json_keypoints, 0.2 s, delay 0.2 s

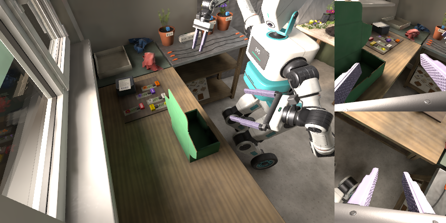R 408 -281 194, 28 20 -94, 58 -82 0, 52. L 363 334 254, 62 -72 -31, -63 -69 35, 128. Base. Camera 673 837 818, 0 -68 -73, -99 11 -10
{"right": {"points": [374.4, -305.5, 306.9, 386.8, -252.1, 194.2, 428.4, -310.8, 194.0]}, "left": {"points": [288.7, 420.6, 291.2, 316.5, 282.8, 280.0, 409.5, 385.3, 227.6]}, "base": [0.0, 0.0, 0.000]}

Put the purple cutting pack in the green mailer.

{"right": {"points": [373.8, -305.6, 306.9, 386.3, -252.2, 194.3, 427.9, -310.9, 194.0]}, "left": {"points": [288.8, 420.3, 291.2, 316.5, 282.5, 279.9, 409.5, 385.0, 227.5]}, "base": [2.6, 0.2, 0.074]}
